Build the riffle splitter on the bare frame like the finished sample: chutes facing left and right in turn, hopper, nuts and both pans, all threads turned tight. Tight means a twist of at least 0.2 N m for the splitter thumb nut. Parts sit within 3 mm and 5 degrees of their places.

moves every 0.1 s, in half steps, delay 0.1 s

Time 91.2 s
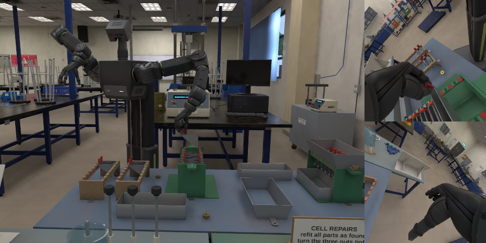C509 R353514634500600500445500416081t513490603i518589604m503590605r489590602l476588586e315443705 L500571609514599499599486497001t512468604i520454605m505453605r492464547l482465543e523482666

L498528499505500498500
L502552496507500499500
L507574490507504499500
L510582490
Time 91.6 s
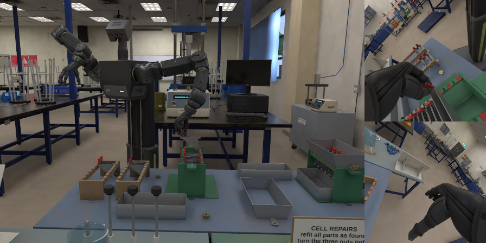C509 R353514634500600500445500416081t513490603i518589604m503590605r489590602l476588586e315443705 L500575609514599502599486497001t512468604i520454605m505453605r492464547l482465543e523484662

L511576492
L508560498
L504544502499498497500
L501530503498496499500t501492498i499504499m500503499
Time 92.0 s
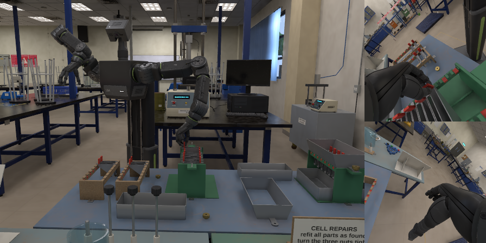C509 R353514634500600500445500416081t513490603i518589604m503590605r489590602l476588586e315443705 L502589607514599504599486494001t512468604i520454605m505453605r492464547l482465543e523491654

Lt501500500i500500501m500501500
L499506502500496500500t500501500i500499500m500499500
Lt500501499i500498499m500498499
Lt500501499i500498499m500497499
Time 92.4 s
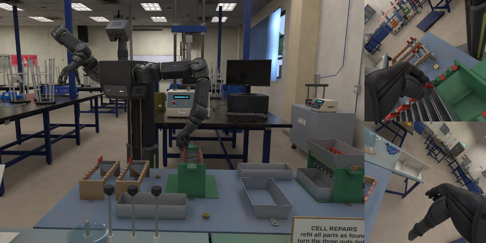C509 R353514634500600500445500416081t513490603i518589604m503590605r489590602l476588586e315443705 L502593607514599504599486497004t512470605i520453606m505453605r492464547l482465543e522493652

Lt500502500i500497500m500497500
Lt500506500i500494500m500495501r500500502l500500502
Lr500501503l500501503
Lm500497500r500501506l500502505
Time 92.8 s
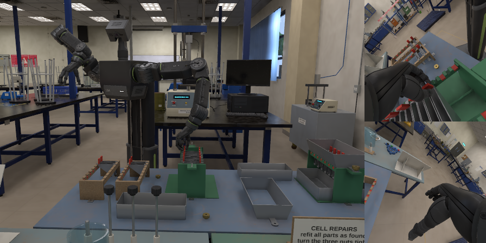C509 R353514634500600500445500416081t513490603i518589604m503590605r489590602l476588586e315443705 L502593607514599504599486497010t512472604i520449605m505449605r492464547l482465543e522493652

Lr500501505
L500486504r500500503l500500502
L500466504m501499500r500500502l501500501
L491446504l501500501
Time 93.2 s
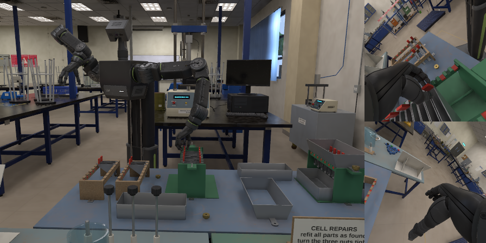C509 R353514634500600500445500416081t513490603i518589604m503590605r489590602l476588586e315443705 L502593607514599504599486497017t512476604i520446605m505446605r492466553l482467548e522492652

L476434503
L444442504498500499500r500500501l500500501
L400464505l500500501
L359488504497500501500
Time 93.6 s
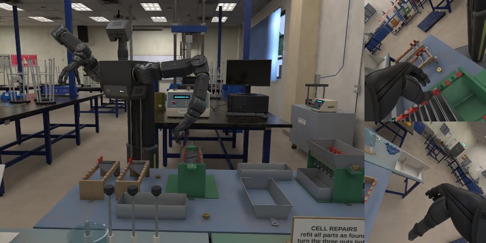C509 R353514634500600500445500416081t513490603i518589604m503590605r489590602l476588586e315443705 L499583607515599504599485497018t512476604i520446605m506445605r492466555l482467549e523488657

L334502504
L324508505
L321512508496502503500
L320514510
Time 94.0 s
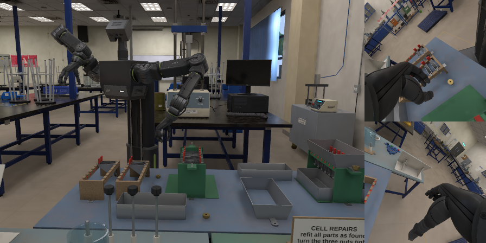C509 R353514634500600500445500416081t513490603i518589604m503590605r489590602l476588586e315443705 L473582607515599503599485497018t512476604i520446605m506445605r492466555l482467550e520487649

L320518510
L320522510
L321526508496500503500
L322528506
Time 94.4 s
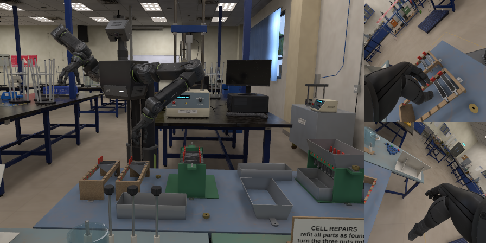C509 R353514634500600500445500416081t513490603i518589604m503590605r489590602l476588586e315443705 L443586608515599502599485496018t512476604i520446605m506445605r492466555l482467550e514498632

L322532506
L324536505
L329540506496500503500e367598426
L355552504495500502500e376586447
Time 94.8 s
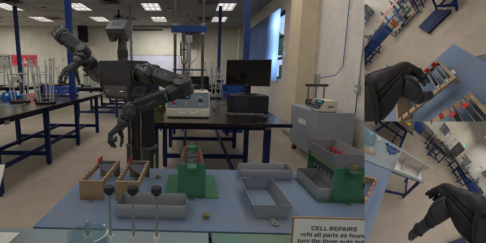C509 R353514634500600500445500416081t513490603i518589604m503590605r489590602l476588586e315443705 L413591608515599501599485496018t512476604i520446605m506445605r492466555l482467550e498517616

L395574505
L441586504
L475582505
L494560503
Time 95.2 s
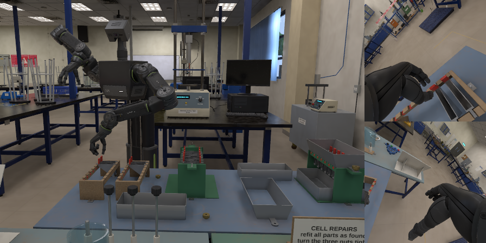C509 R352514634500600500445500416081t513490603i518589604m503590605r489590602l476588586e315443705 L393602608514599500599486497018t512476604i520446605m506445605r492466555l482467550e480530610

hold
L502512501
hold
hold
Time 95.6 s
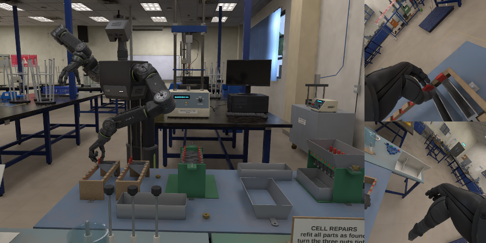C509 R353514634500600500445500416081t513490603i518589604m503590605r489590602l476588586e315443705 L392610609514599499599486497018t512476604i520446605m506445605r492466555l482467550e477534610

hold
L500500500t500499500i500502500m500502500
L500502500t500496500i500504500m500504500
L499502502502500501500
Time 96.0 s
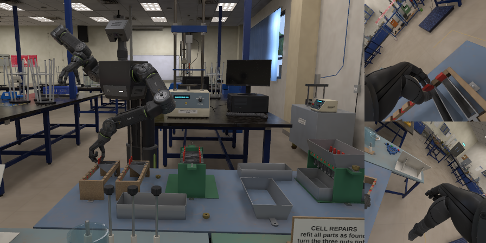C509 R353514634500600500445500416081t513490603i518589604m503590605r489590602l476588586e315443705 L392610608514599499599486497016t512475604i520447605m506446605r492466555l482467550e477534610

Li500504500m500504500
Lt500497500i500504500m500504500
Li500504500m500504500
Lt500497500i500504500m500505500
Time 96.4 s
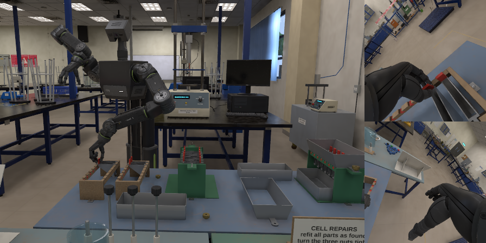C509 R353514634500600500445500416081t513490603i518589604m503590605r489590602l476588586e315443705 L392610608514599500599486496007t512471604i520452605m506451605r492466555l482467550e477534610

L501494503t500497500i500505500m500505500
L501478503t500501500i500505500m500503500
L501454503t501496499i500501499m499501499
L499412502t501489496i499503498m499503498r500500498l500500499
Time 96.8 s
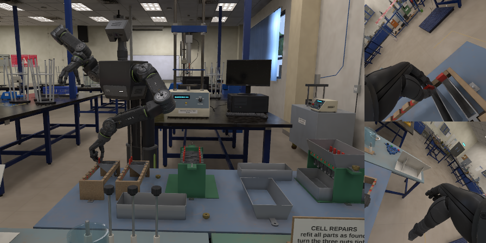C509 R353514634500600500445500416081t513490603i518589604m503590605r489590602l476588586e315443705 L392609608514599500599486496004t512472605i520456606m506455606r492466555l482467550e477534610

L501374503500498500500t502482493i498505497m499505496l500500498
L510354499502492496500m500506497r500500498l501500498
L525356491506480494500i498507497m500507497r500500498l501499498
L558382477512456486500t501486495i499508497r500500498l501499498
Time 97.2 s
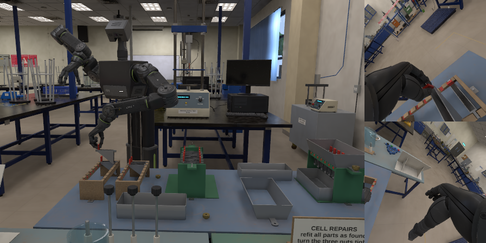C509 R353514634500600500445500416081t513490603i518589604m503590605r489590602l476588586e315443705 L393588608514599501599486499002t513469603i519454605m506455605r492466553l482467548e481527609

L591414462519430478500r500500498l500500498
L620440454523408474500r500500498l500500498
L637456453523396474500
L648464457520388475500t501485495r500500498l500500498
